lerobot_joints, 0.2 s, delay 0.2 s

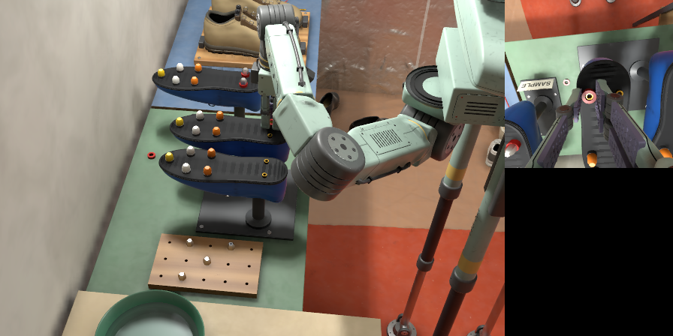R joints -58 108 67 128 -119 -95 -70, 553 -71 950, 0 0 -100, 9 100 0, 19. Torso joints 600. Base. Camera 467 1027 1869, 9 -71 -70, -99 -12 0
{"j1.pos": -57.6, "j2.pos": 108.4, "j3.pos": 67.2, "j4.pos": 128.0, "j5.pos": -118.5, "j6.pos": -95.3, "j7.pos": -70.5, "grip.pos": 15, "t1.pos": 599.6, "forward.pos": 0.0, "left.pos": 0.0, "turn_left.pos": 0.0}

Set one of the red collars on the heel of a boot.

{"j1.pos": -57.6, "j2.pos": 108.2, "j3.pos": 67.4, "j4.pos": 128.2, "j5.pos": -118.3, "j6.pos": -95.2, "j7.pos": -70.6, "grip.pos": 28, "t1.pos": 599.4, "forward.pos": -0.1, "left.pos": 0.1, "turn_left.pos": 0.0}
